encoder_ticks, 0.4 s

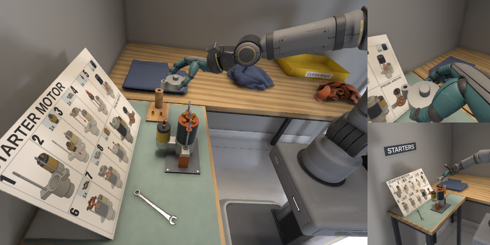R joints 155 -6 134 112 5 9 58, 558 -149 216, 63 29 -72, 41 -91 -1, 52, tips 13 7 104, 20 72 105, 5 73 105. Torso joints 522. Base. Camera 577 357 516, -9 -73 -68, -99 1 12
3806,1979,3570,3327,2109,2146,2709,52,13,7,104,20,72,105,5,73,105,522,0,0,2048

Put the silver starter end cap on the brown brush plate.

3939,1957,3634,3234,2727,2394,1942,38,14,22,103,19,64,105,5,65,104,522,0,0,2048
